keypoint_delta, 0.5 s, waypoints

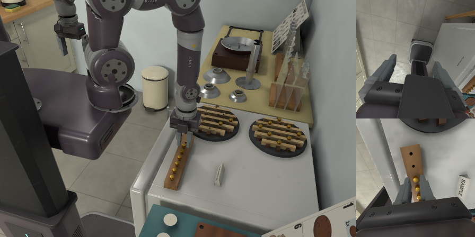R 41 646 688, 0 100 0, 97 0 -26, 24. L -396 473 1005, 0 100 0, 96 0 -27, 94. Base. Camera 704, 2 62 79, 100 -3 0

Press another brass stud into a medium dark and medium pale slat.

R501509500500499501500499501 L500500500 B500500500
